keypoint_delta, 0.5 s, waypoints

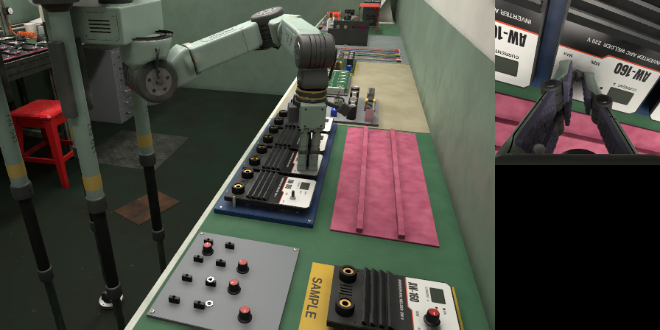R 133 411 833, 0 100 0, -3 0 100, 10. Base. Camera 1264, 0 45 89, 100 0 0

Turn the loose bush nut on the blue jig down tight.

R496502494475500520525500480 B500500500
